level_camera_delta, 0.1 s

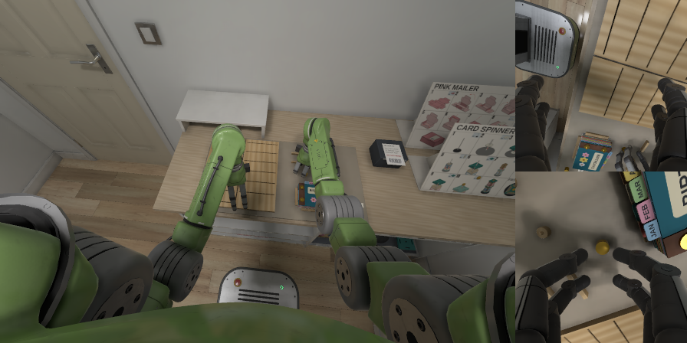R 200 769 476, 0 100 0, -52 0 -86, 28, tips 19 -22 147, 18 21 147, -18 22 147, -18 -22 147. L -72 646 323, 0 100 0, -16 0 99, 126, tips 18 74 147, 18 -75 147, -18 -74 147, -18 74 147. Base. Camera 813, 0 86 52, 100 0 0

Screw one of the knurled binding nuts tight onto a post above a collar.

R500505499500500500501t500500500i500500500m500500500r500500500 L500500500500500500500t500500500i500500500m500500500r500500500 B500500500
